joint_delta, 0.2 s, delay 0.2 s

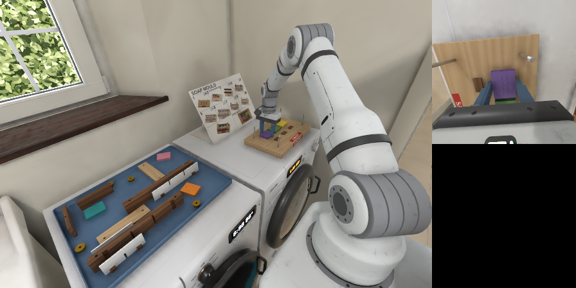R joints 43 53 78 0 49 -134, 532 -436 902, -1 1 -100, 100 3 -1, 49. Torso joints 559. Base. Camera 78 351 1424, 61 -57 -54, -71 -70 -7

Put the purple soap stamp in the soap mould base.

R500501502500496500515 B500500500
